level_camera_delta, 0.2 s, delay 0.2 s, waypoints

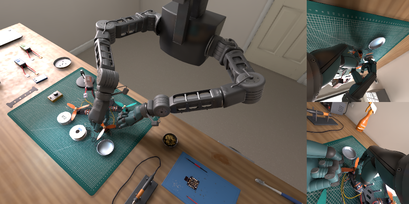R -192 676 388, -3 100 -8, -36 -9 -93, 6, tips 17 32 106, 18 63 108, 6 43 73, -10 40 66. L -147 632 401, -97 -18 -13, 20 -97 -11, 0, tips 33 -78 95, 28 -109 122, 5 -40 64, -10 -37 59. Base. Camera 1596, 4 78 62, 100 -5 0

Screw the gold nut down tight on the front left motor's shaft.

R501505499500500500501t500499500i500500499m500500502r500500500 L500500500501500499500t500500500i500500500m500500500r500500500 B500501500
